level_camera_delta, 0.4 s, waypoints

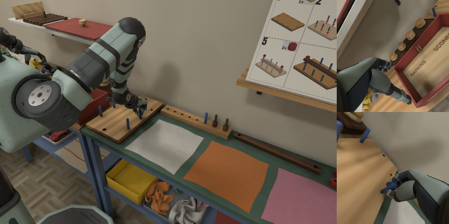R -124 632 872, 5 99 12, 55 -13 83, 1, tips 12 33 104, 22 51 106, 5 42 104, -8 36 47. L -649 486 1055, 0 100 0, -55 0 -84, 81, tips 13 10 103, 18 -89 104, 3 -89 105, -11 -90 102. Base. Camera 694, 1 58 81, 100 -2 0

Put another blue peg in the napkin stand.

R500500500500500500515t500492500i499506498m500515500r500499503 L501500500500500500500 B500501500
